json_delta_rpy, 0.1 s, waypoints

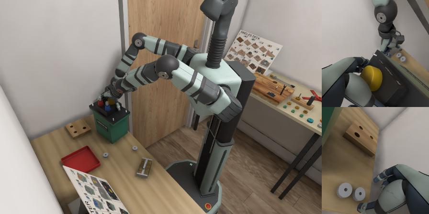R 585 -310 51, 0 0 -100, 100 6 0, 36, tips 12 6 104, 12 72 106, 5 37 62, -8 34 55. L 529 -130 214, 7 3 -100, -58 82 -2, 81, tips 12 20 98, 17 -99 98, 4 -99 100, -10 -99 96. Base. Camera 522 793 974, -21 -73 -65, -97 23 6

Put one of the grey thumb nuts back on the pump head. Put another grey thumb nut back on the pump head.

{"right": {"position": {"x": 0.2, "y": 0.1, "z": 0.0}, "rotation": {"roll": 0.1, "pitch": -0.1, "yaw": 0.0}, "grip": 0.45, "thumb": {"thumb_x": 0.2, "thumb_y": -0.1, "thumb_z": 0.0}, "index": {"index_x": 0.0, "index_y": -0.1, "index_z": 0.0}, "middle": {"middle_x": 0.0, "middle_y": 0.2, "middle_z": -0.1}, "ring": {"ring_x": 0.0, "ring_y": 0.0, "ring_z": 0.1}}, "left": {"position": {"x": 0.0, "y": 0.0, "z": 52.2}, "rotation": {"roll": -1.6, "pitch": 3.7, "yaw": -0.1}, "thumb": {"thumb_x": 0.0, "thumb_y": 0.3, "thumb_z": -0.1}, "index": {"index_x": 0.0, "index_y": 1.3, "index_z": 0.8}, "middle": {"middle_x": 0.0, "middle_y": -0.5, "middle_z": -0.1}, "ring": {"ring_x": 0.0, "ring_y": -0.1, "ring_z": -0.1}}, "base": {"forward": -0.1, "left": 0.1, "turn_left": 0.0}}
